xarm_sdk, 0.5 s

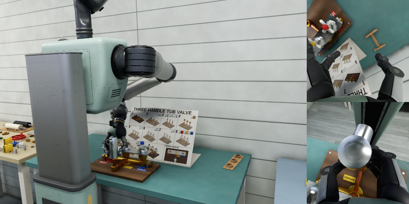R 192 0 114, -64 -24 -73, -33 95 -2, 34, tips 0 -26 145, 23 20 146, 0 26 147, -23 19 146. L 435 165 236, 1 0 -100, 72 70 0, 90, tips 0 55 145, 23 -103 129, 0 -53 147, -23 -103 129. Base. Camera -732 -697 545, 88 45 -17, 45 -89 -4
right.set_servo_cartesian([192.1, -0.2, 114.0, -178.6, -43.2, -161.9])
right.set_gripper_position(232)
right.move_thumb(0.0, -26.4, 145.4)
right.move_index(23.0, 20.2, 145.6)
right.move_middle(0.0, 25.7, 147.3)
right.move_ring(-23.0, 18.9, 146.1)
left.set_servo_cartesian([435.2, 165.4, 235.8, 179.8, 0.4, 134.3])
left.set_gripper_position(604)
left.move_thumb(0.0, 54.6, 145.3)
left.move_index(23.0, -102.6, 128.8)
left.move_middle(0.0, -52.8, 146.8)
left.move_ring(-23.0, -102.6, 129.2)
base.move(0.0, 0.0, 0.0)

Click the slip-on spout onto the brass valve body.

right.set_servo_cartesian([193.1, -4.0, 123.4, -179.4, -41.8, -180.9])
right.set_gripper_position(130)
right.move_thumb(0.0, -18.5, 143.4)
right.move_index(23.0, 17.6, 145.0)
right.move_middle(0.0, 16.8, 145.2)
right.move_ring(-23.0, 18.3, 146.0)
left.set_servo_cartesian([435.2, 164.9, 235.9, 179.8, 0.3, 134.3])
left.set_gripper_position(609)
left.move_thumb(0.0, 54.7, 145.3)
left.move_index(23.0, -102.1, 128.9)
left.move_middle(0.0, -53.2, 146.7)
left.move_ring(-23.0, -102.6, 129.3)
